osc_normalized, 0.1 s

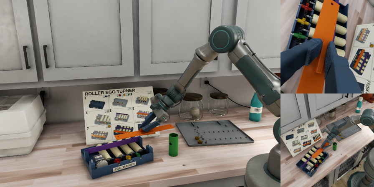R 645 247 165, 32 62 -72, 95 -16 29, 12. Base. Camera -284 816 648, 83 -50 -26, -52 -85 -2

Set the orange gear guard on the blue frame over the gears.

[-0.032, 0.141, -0.021, -0.001, -0.004, 0.021, 1.00, 0.000, 0.000, 0.000]
